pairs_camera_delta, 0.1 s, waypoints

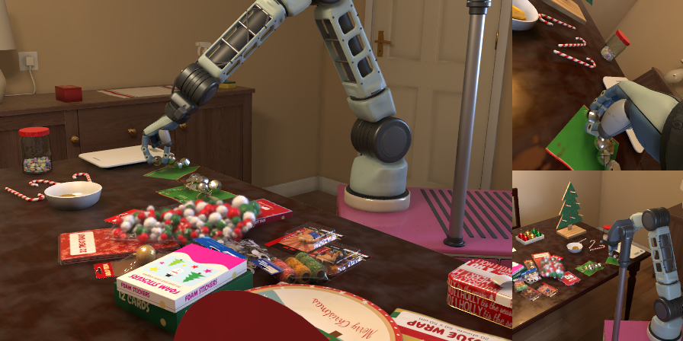R -250 -29 1439, -1 97 25, -97 -7 22, 19, tips 12 21 105, 20 53 105, 5 52 105, -8 36 47, -18 35 43. Camera 387, 1 -97 -26

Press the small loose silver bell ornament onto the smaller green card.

position x=+0 y=+14 z=+4 rotation rx=+0.0 ry=+0.0 rz=-0.1 grip=-15 thumb thumb_x=+2 thumb_y=+16 thumb_z=-4 index index_x=-1 index_y=-8 index_z=-2 middle middle_x=+0 middle_y=-7 middle_z=-3 ring ring_x=+0 ring_y=-1 ring_z=+1 little little_x=+1 little_y=-1 little_z=+1
